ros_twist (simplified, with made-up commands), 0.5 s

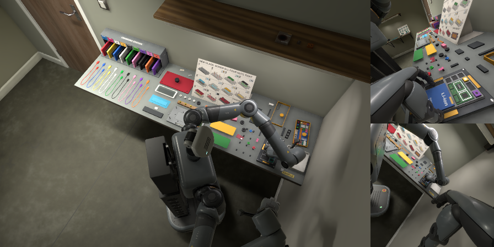R 276 -318 1179, -4 -24 -97, 65 73 -21, 96, tips 17 -13 122, 29 106 123, 6 107 125, -18 107 121. L 525 49 838, 14 19 -97, 85 -52 2, 40, tips 17 -8 124, 27 -83 125, 6 -44 71, -13 -40 63. Base. Camera 14 -427 2304, 2 48 -88, 98 -20 -8

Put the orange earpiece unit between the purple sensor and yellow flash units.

right_twist: {linear: {x: 0.000, y: 0.000, z: 0.000}, angular: {x: 0.00, y: 0.00, z: 0.00}}
right_gripper: {position: 0.096}
right_thumb: {thumb_x: 0.000, thumb_y: 0.000, thumb_z: 0.000}
right_index: {index_x: 0.000, index_y: 0.000, index_z: 0.000}
right_middle: {middle_x: 0.000, middle_y: 0.000, middle_z: 0.000}
right_ring: {ring_x: 0.000, ring_y: 0.000, ring_z: 0.000}
left_twist: {linear: {x: 0.002, y: 0.000, z: 0.040}, angular: {x: 0.01, y: 0.00, z: 0.00}}
left_gripper: {position: 0.040}
left_thumb: {thumb_x: 0.000, thumb_y: 0.000, thumb_z: 0.000}
left_index: {index_x: 0.001, index_y: 0.000, index_z: -0.002}
left_middle: {middle_x: 0.000, middle_y: 0.000, middle_z: 0.005}
left_ring: {ring_x: 0.000, ring_y: 0.000, ring_z: 0.005}
cmd_vel: {linear: {x: 0.000, y: 0.000}, angular: {z: 0.000}}
